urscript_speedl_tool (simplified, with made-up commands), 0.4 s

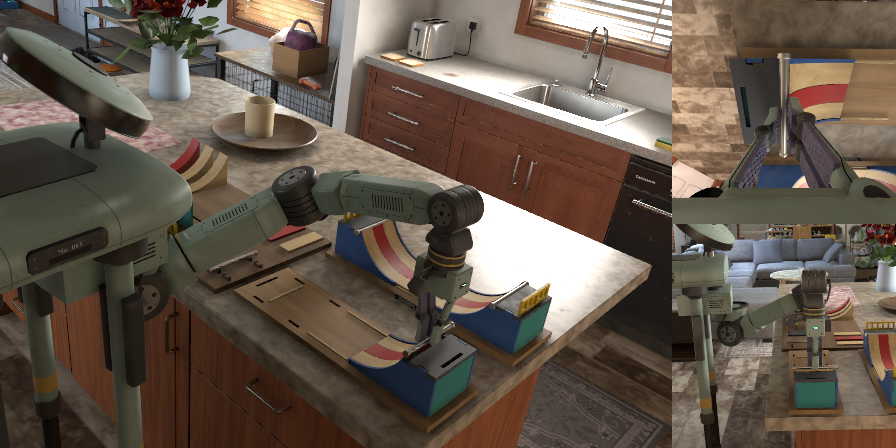R 243 706 986, 1 100 0, -72 0 69, 9. Base. Camera 837, 5 46 89, 99 -10 0

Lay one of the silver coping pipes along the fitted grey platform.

speedl(in_tool([0.001, 0.001, 0.010, 0.00, 0.00, 0.00]), a=5)
rq_move(255)
set_base([0.000, 0.000, 0.000])
